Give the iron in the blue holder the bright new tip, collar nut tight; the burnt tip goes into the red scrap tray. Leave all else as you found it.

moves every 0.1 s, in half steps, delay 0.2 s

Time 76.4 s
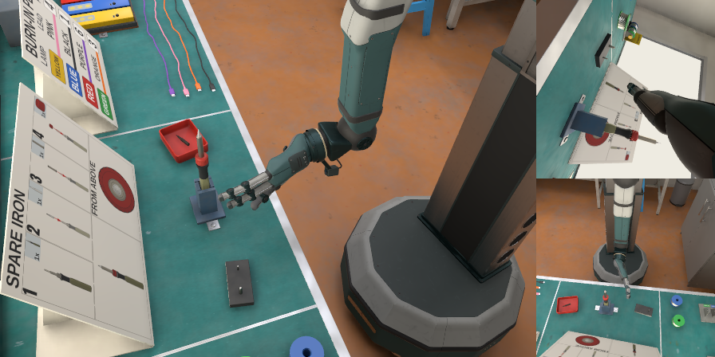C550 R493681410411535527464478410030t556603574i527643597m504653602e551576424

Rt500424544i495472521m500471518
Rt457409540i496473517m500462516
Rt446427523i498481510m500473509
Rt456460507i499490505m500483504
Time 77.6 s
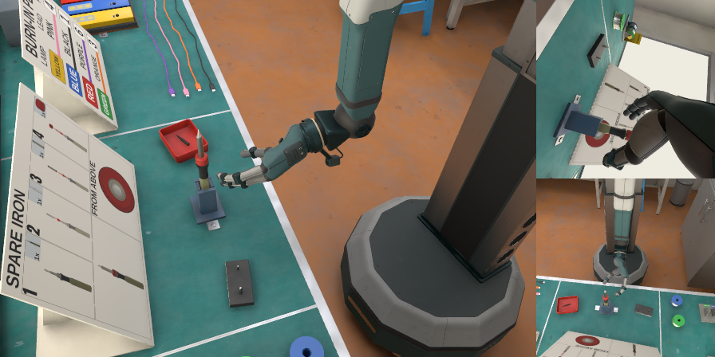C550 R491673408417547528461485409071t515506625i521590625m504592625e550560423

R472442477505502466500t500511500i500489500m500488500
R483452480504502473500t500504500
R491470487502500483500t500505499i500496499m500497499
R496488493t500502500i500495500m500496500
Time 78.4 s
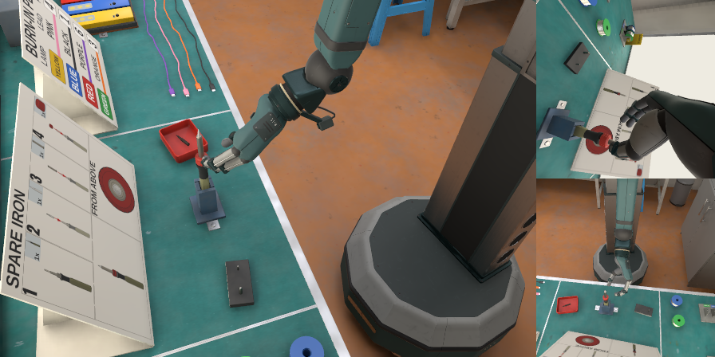C550 R485660402432567531458500409040t515520624i521574625m504575625e553537422

R479508507487516480500t499497501i500502501m500501501
R472510511482524471500m500500501
R468514512479530468500
R468520512480532470500i500501500
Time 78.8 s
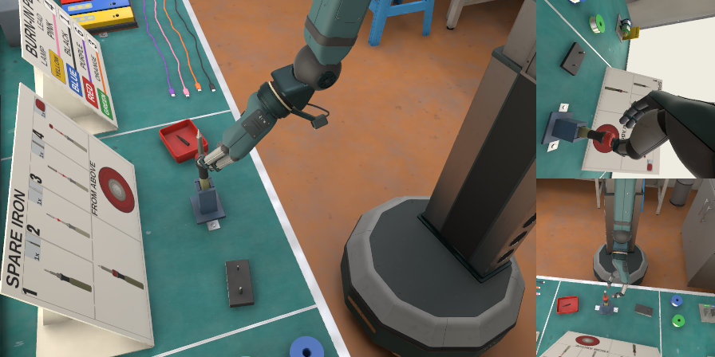C550 R482662403443576532450499413032t515524624i521570625m504572625e553537423

R473524512482528475500
R479522511486522482500
R488516507493514490500t500505500i500494500m500494500
R495508503
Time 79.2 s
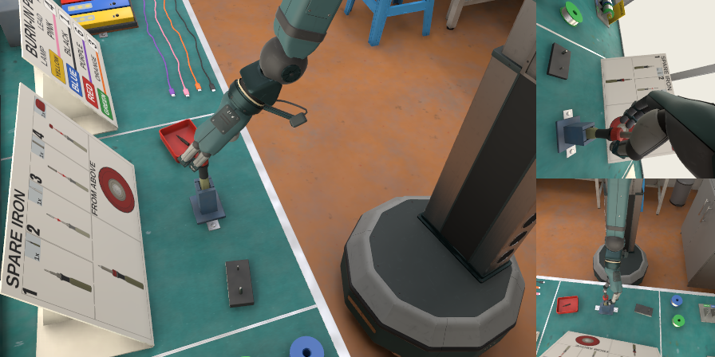C550 R477667406467590530432500426035t515522624i521572626m504572626e551540426

Ri500494500m500494499
R500498500500500500500t500504500i500494500m500494499
Rt500504500i500494500m500494500
Rt500504500i500494500m500495500
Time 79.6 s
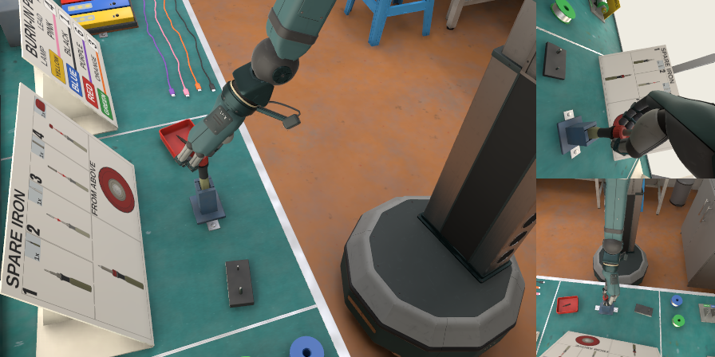C550 R476668407471591529430500429025t515526624i521566626m504566625e550542427

Rt500499500i500499499m500495500
Rm500494500
Rt501506498i500494498m500499499
Rt502518495i500488497m500497498
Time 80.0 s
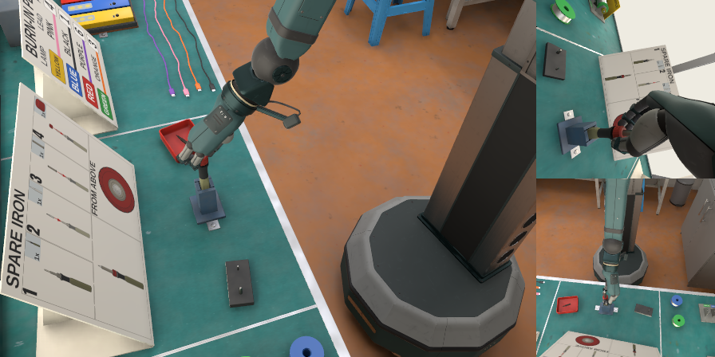C550 R476668407471591529430500429020t515526625i521562626m504560626e550542427

Rt502520495i500488497
Rt502521494i499487496m500495498
Rt501521494i499485495
Ri498484494m501494497
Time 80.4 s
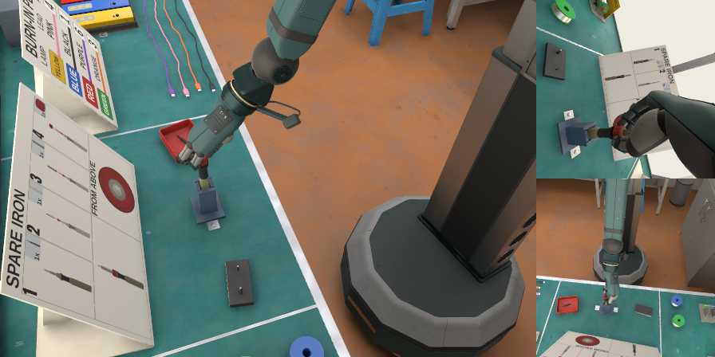C550 R476668407471591529430500429016t516529624i522561626m504560625e550542427

Rt502521493m501493497
Rt502523492i498483493
hold
Rt502524491i500482493
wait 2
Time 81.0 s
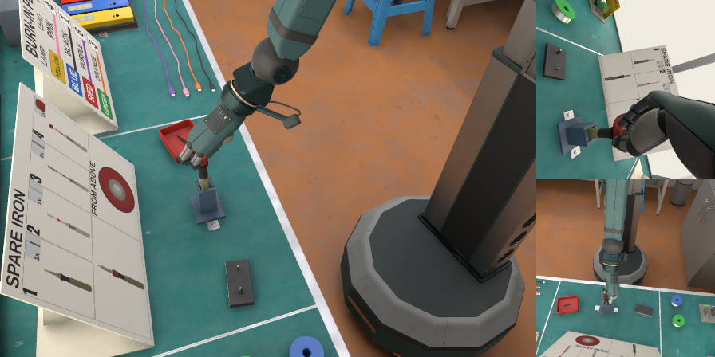C550 R476668407471591529430500429016t515529624i520560625m504559625e550542427

Rt503528490i497480492m500492496
hold
Rt503528489
hold
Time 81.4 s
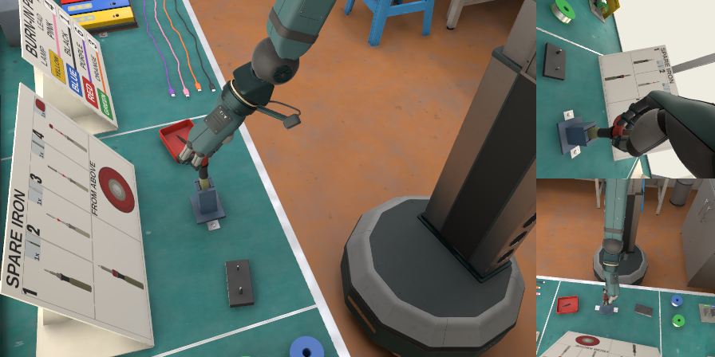C550 R476668407471591529429500429015t515529624i522560625m504559625e550542427

hold
R498500501493508495500
R496498502487518489500
R496498505484522488500
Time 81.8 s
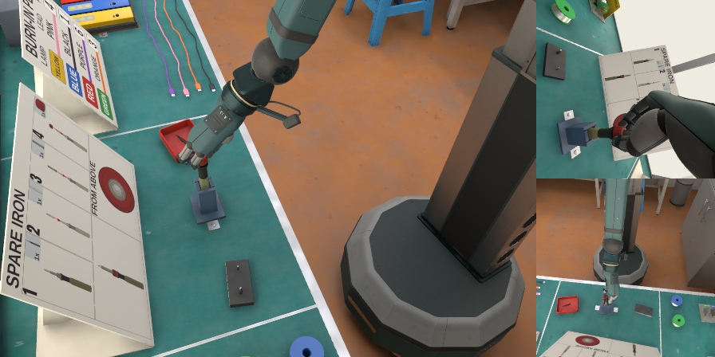C550 R476668407472592528429500430015t515530624i519561626m504559625e550542427

R496498505484526486500
R496498505482528487500
R496498505480530488500
R497498506478532489500
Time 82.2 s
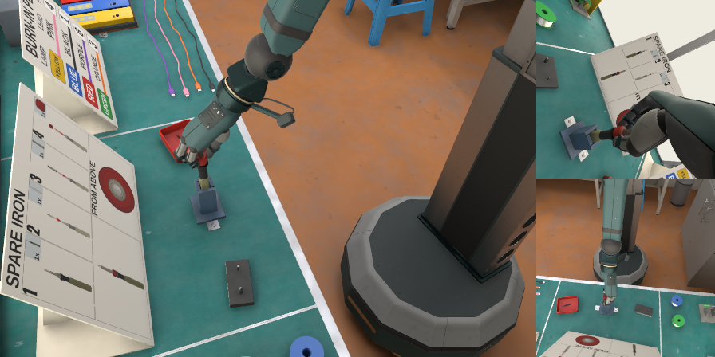C550 R476668407484596522419500441015t513530624i519560626m504560625e550542428

R495498507478534489500
R496498509476536490500
R497498511476536493500t510528490
R498500510475536495500
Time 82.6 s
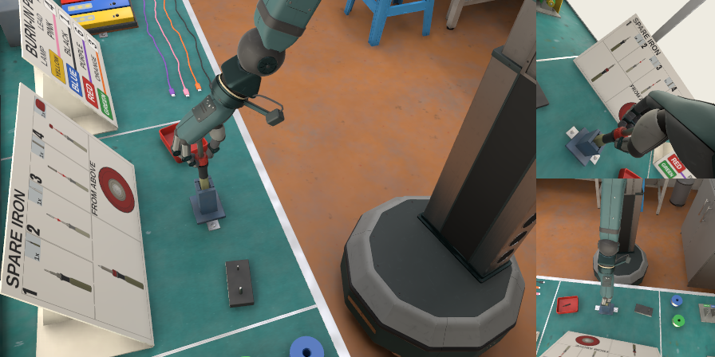C550 R476668406496600509408500462015t509529624i520559625m504560625e550542429

R499500512475536495500t514528490
R499500512475536495500
R501500511474536498500t517528490
R503500510473534501500
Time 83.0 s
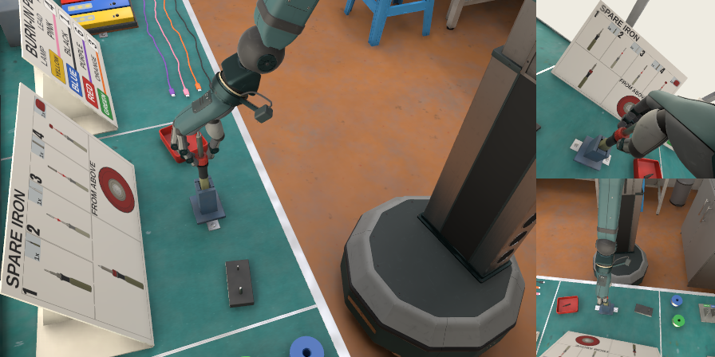C550 R475668407501600491401499487014t506530623i520558625m504560625e549542431

R503502510474532502500t518528489
R505502509477530503500
R505502509477526503500t520528489m500492497
R503504510478524505500
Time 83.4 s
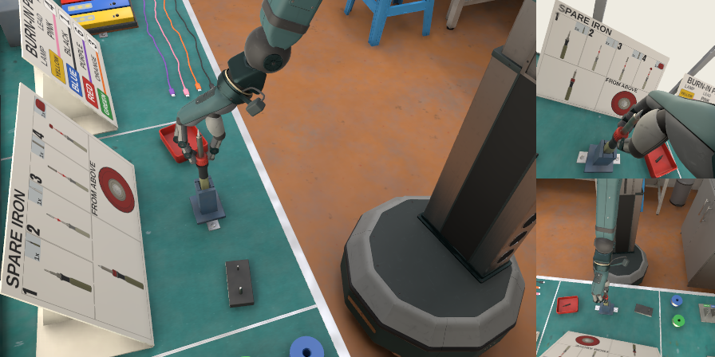C550 R475668407496596472401500512014t505530623i520559625m504560624e549542432

R503504510480522506500t509521493i500486494m500492497
R507504510488514502500t493499501i501498500m501498500
Rt490480507i500507502m500504501
R509502504t490479506i500509502m500506501
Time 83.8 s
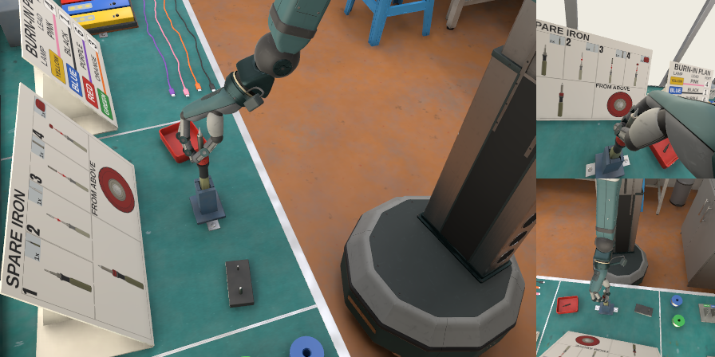C550 R474668407486589457405499531000t526547618i520554624m503558624e548544433

Rt490479504i499509501m500507500
Rt487470502i500519500m500515500
Rt487468499i500522500m501517501
Rt495482499i501519499m500517500
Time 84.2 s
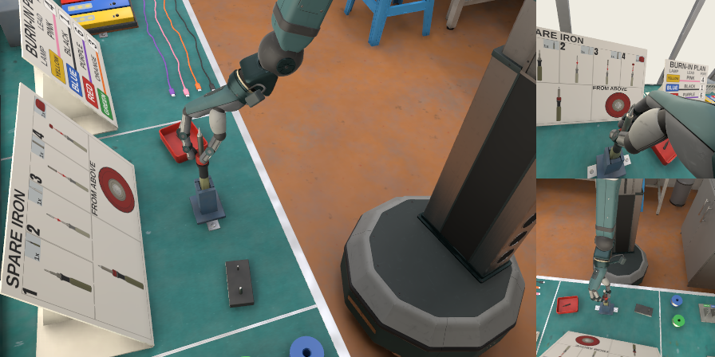C550 R476668408486589457405500532023t519527624i520563626m504565625e549543433

Rt501495500
Rt504504501i501503500m500505500
Rt503504501
hold
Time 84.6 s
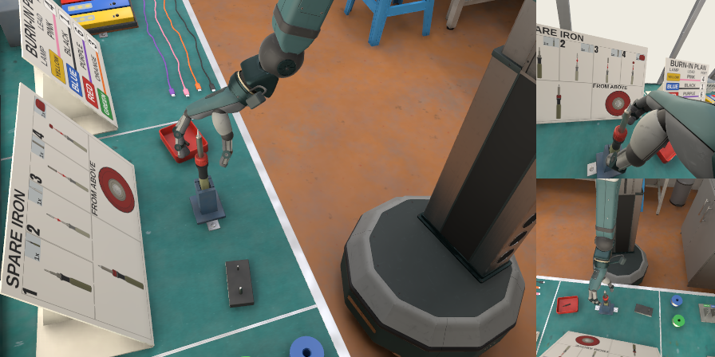C550 R476668408486589457405500532063t512505624i520584625m504583625e548543433

hold
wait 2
R501498502
R508490511495508503500
R518478525488516507500
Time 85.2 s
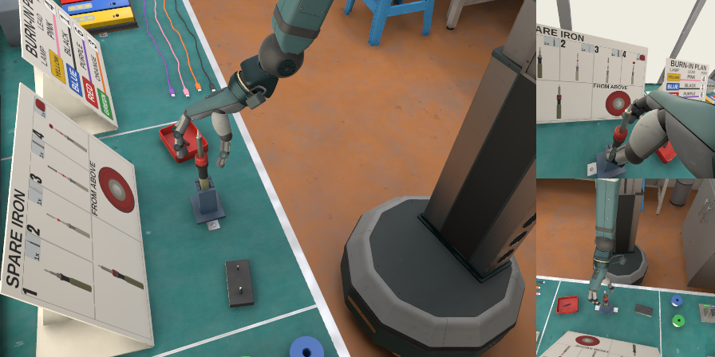C550 R476668408486589457405500532061t515509625i521584626m504585625e549543433

R526464532481522510500
R530454536475524513500
R538456541473526517500
R545466546471526518500
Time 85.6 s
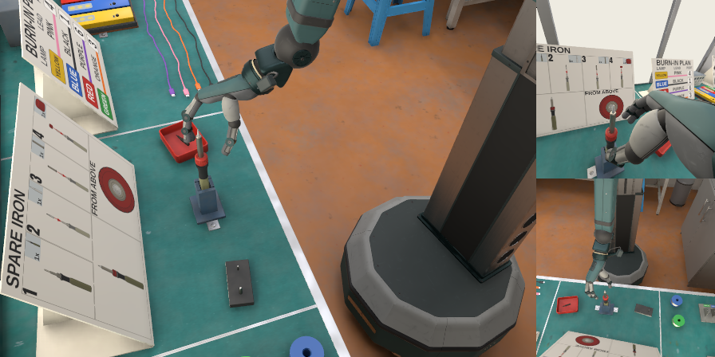C550 R479662413475583449410499543061t515509625i521584626m504585625e549539435

R545476551471526518500
R542482553474524519500
R529486541478520514500
R515488528485514510500
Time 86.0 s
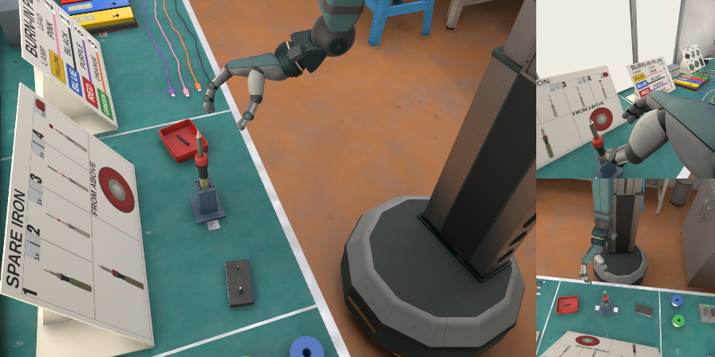C550 R489653425452564440421499562061t515509625i521584626m504585625e549535441

R506492515492508506500
R503498505496502502500
R500500500
hold
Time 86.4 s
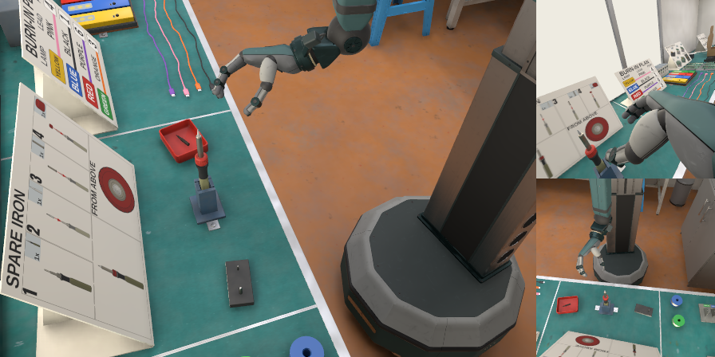C550 R490651428445557439425500567061t515509625i521584626m504585625e549536443

hold
hold
hold
hold
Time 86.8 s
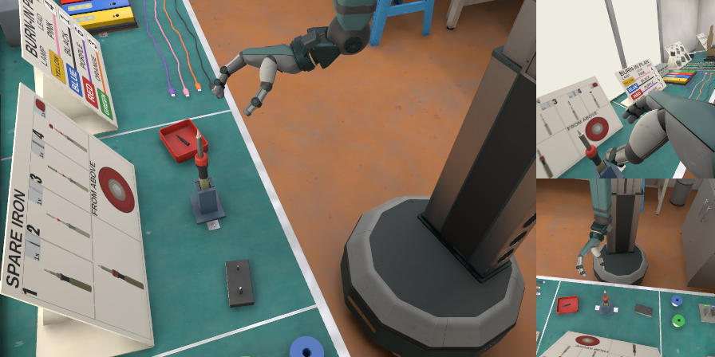C550 R490651428445557439425500567061t515509625i521584626m504585625e549536443

hold
hold
hold
hold
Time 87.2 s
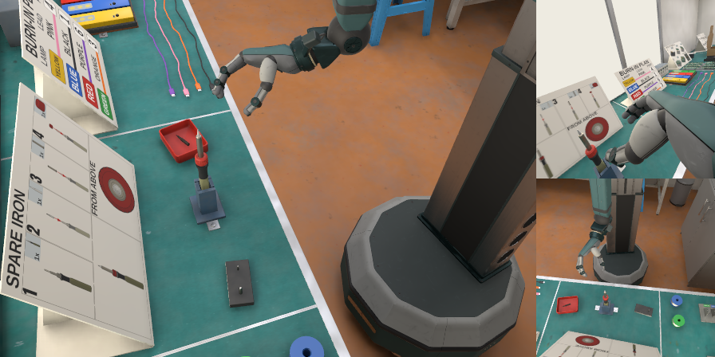C550 R490651428445557439425500567061t515509625i521584626m504585625e549536443

done
